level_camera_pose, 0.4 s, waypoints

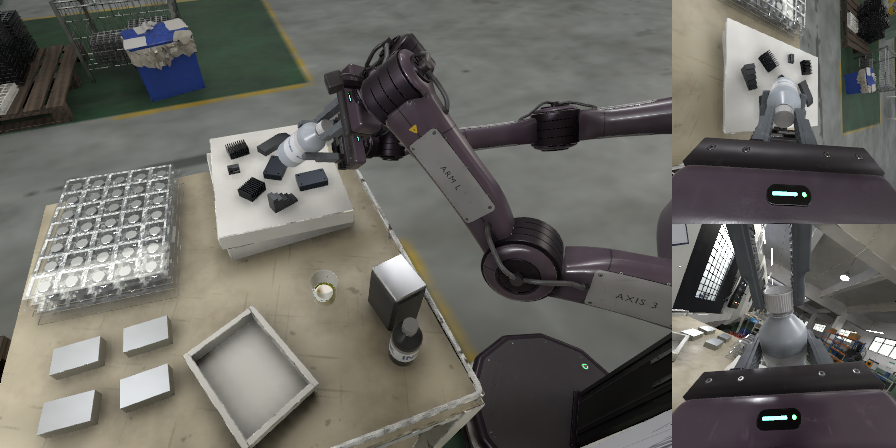R -64 454 623, -89 -30 -33, -14 -52 84, 57. L -23 407 600, -59 73 35, -16 -53 83, 28. Camera 683, -1 75 66, 100 1 0
R484614406411470467486448584057 L494602400441573535484447583028

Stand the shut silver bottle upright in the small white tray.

R484614406411471466485447584080 L495602400442574535484448584000
